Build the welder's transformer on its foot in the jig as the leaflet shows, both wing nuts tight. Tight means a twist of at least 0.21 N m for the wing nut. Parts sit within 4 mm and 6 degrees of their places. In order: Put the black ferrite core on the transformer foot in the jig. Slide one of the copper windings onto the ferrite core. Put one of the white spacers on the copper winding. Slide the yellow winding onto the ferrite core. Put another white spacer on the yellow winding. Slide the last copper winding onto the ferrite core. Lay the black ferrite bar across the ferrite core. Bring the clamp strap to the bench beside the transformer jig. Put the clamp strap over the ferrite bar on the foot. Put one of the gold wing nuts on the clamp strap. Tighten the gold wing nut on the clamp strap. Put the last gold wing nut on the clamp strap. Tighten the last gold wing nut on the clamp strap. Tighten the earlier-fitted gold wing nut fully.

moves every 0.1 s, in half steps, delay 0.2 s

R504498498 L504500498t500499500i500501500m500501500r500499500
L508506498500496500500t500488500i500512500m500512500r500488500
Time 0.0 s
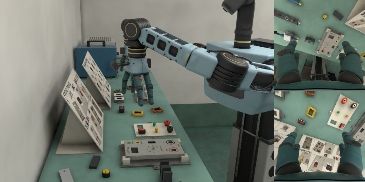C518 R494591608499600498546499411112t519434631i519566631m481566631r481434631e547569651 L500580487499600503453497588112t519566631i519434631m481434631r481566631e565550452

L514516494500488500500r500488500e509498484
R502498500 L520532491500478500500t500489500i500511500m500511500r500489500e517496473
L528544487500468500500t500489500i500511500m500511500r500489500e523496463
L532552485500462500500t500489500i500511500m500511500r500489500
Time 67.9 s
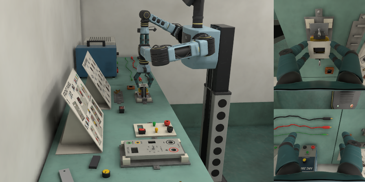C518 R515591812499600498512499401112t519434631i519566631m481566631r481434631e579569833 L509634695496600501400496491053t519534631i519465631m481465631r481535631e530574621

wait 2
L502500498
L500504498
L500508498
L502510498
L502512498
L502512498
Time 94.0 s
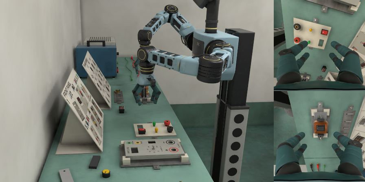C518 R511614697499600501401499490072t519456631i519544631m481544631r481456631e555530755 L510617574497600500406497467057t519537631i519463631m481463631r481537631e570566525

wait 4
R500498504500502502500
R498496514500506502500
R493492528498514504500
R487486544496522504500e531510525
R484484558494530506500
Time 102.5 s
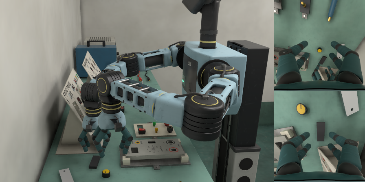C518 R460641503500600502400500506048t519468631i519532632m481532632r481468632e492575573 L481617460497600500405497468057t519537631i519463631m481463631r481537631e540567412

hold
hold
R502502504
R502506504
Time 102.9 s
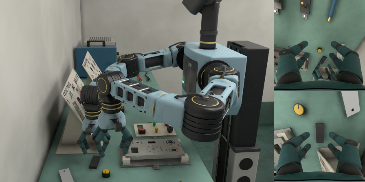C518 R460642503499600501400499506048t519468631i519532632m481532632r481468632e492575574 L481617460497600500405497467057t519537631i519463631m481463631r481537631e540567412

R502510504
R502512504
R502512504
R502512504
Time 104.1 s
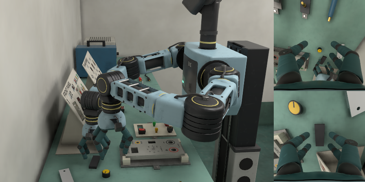C518 R460648503499600501400499506048t519468631i519532632m481532632r481468632e492579573 L481617460497600500405497467057t519537631i519463631m481463631r481537631e540567412

R502512504
R502512504
R502512502
R502512502
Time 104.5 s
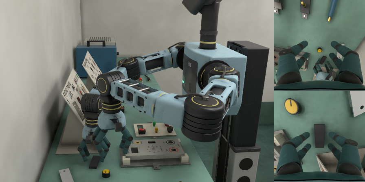C518 R460650504499600502400499506048t519468631i519532632m481532632r481468632e493580573 L481617460497600500405497467057t519537631i519463631m481463631r481537631e540567412

R502514502
R502514504
R502512504
R502508504
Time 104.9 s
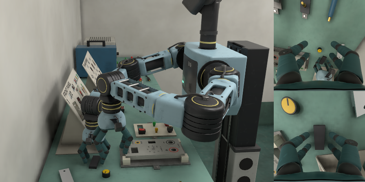C518 R460653503499600501400499506048t519468631i519532632m481532632r481468632e493581573 L481617460497600500405497467057t519537631i519463631m481463631r481537631e540567412

hold
hold
Rt500505500i500494500m500494500r500506500
hold
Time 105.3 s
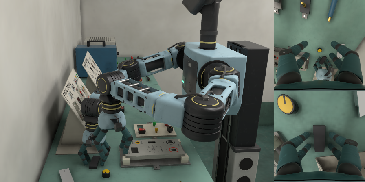C518 R460654504499600501400499506048t519468631i519532632m481532632r481468632e493582573 L481617460497600500405497467057t519537631i519463631m481463631r481537631e540567412

Rt500505500
Rt500505499i500494499m500494499r500506499
Rt500506499i500494499m500494499r500506499
Rt500505500i500494500m500494500r500506500
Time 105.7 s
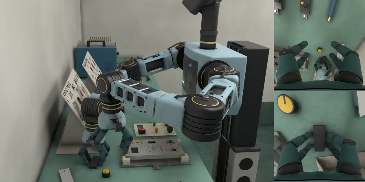C518 R460654504499600502400499506036t519474631i519526632m481528632r481472632e493582573 L481617460497600500405497467057t519537631i519463631m481463631r481537631e540567412

Rt500504500i500495500m500495500r500505500
R502500502t500501501i500495500m500495500r500505500
Rt500499500i500500499m500494500r500506500
Rm500494500r500501500
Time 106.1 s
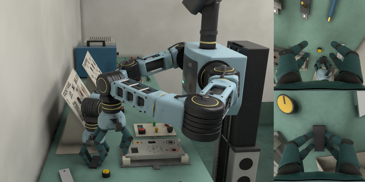C518 R460654504499600502400499506028t519478631i519522632m481524631r481478631e493582573 L481617460497600500405497468057t519537631i519463631m481463631r481537631e540567412

Rt500502499i500497499m500498499r500502499
Rt500507499i500489498m500490497r500510497
Rt500512497i500482495m500483494r500518494
Rt500514495i500479492m500479492r500522492
hold
R502496502r500520492
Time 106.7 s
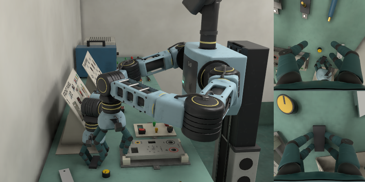C518 R460654504499600502400499506025t519480631i519520631m481521631r481480631e493582573 L481617460497600500405497467057t519537631i519463631m481463631r481537631e540567412

R502488502t500512496
R502478502
R502470502
R502464502
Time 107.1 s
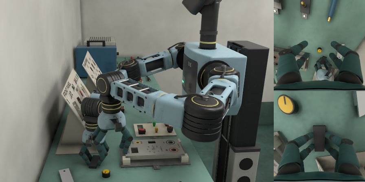C518 R459652504499600501400499506024t519480630i519520631m481521631r481480631e493581573 L481617460497600500405497467057t519537631i519463631m481463631r481537631e540567412

R502464502
R500468502
R502476504
R502484502
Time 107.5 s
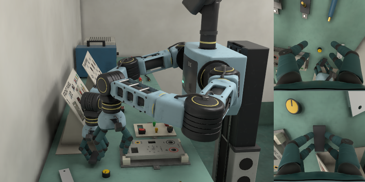C518 R459647504499600501400499506024t519480630i519520631m481521631r481480631e492579574 L481617460497600500405497467057t519537631i519463631m481463631r481537631e540567412

hold
hold
hold
R506478504 Lt500499500i500501500m500501500r500499500
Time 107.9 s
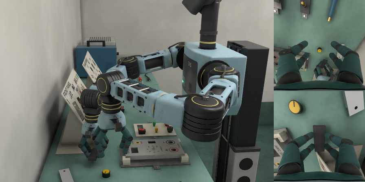C518 R459645504499600501400499506024t519480630i519520631m481521631r481480631e492578574 L481617460497600500405497467057t519537631i519463631m481463631r481537631e540567412

R508456504e496474506
R512430504
R516416505
R526416513500498500500
R535426523500496500500
